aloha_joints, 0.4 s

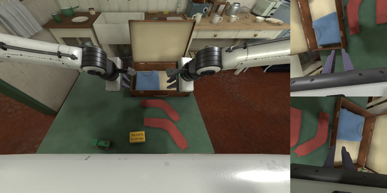R joints 112 42 -121 121 66 -54 -3, 495 -132 170, 46 16 -87, 88 -1 47, 22. L joints 107 37 -115 119 65 -58 -2, 498 97 171, 47 -16 -87, -88 1 -48, 22. Torso joints 402. Base. Head 0 55. Camera 142 0 560, 57 0 -82, 0 -100 0
[1.860, 0.648, -2.004, 2.079, 1.130, -1.019, -0.027, 0.17, 1.948, 0.732, -2.115, 2.116, 1.154, -0.941, -0.056, 0.17, 0.402, 0.000, 0.000, 0.000, 0.000, 0.960]

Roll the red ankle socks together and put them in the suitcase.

[1.850, 0.627, -1.984, 2.055, 1.188, -1.051, 0.027, 0.17, 1.955, 0.737, -2.121, 2.116, 1.196, -0.944, -0.111, 0.17, 0.402, 0.000, 0.000, 0.000, 0.000, 0.959]
